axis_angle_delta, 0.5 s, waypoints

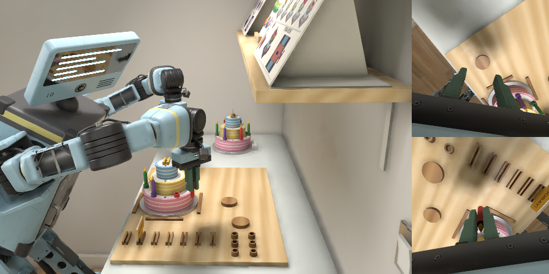R 522 -114 149, 0 0 -100, -75 -66 0, 11. L 421 278 197, 0 0 -100, 71 -71 0, 50. Base. Camera 628 -1207 676, -5 95 -32, 100 5 -2

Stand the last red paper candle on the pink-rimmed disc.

right position: -5.7 6.9 -0.7; rotation: 0.10 0.22 -0.97 1.4; gripper: 0.9
left position: 0.0 0.0 0.0; rotation: 0.80 -0.59 -0.02 0.2
base: 0.0 0.0 0.0
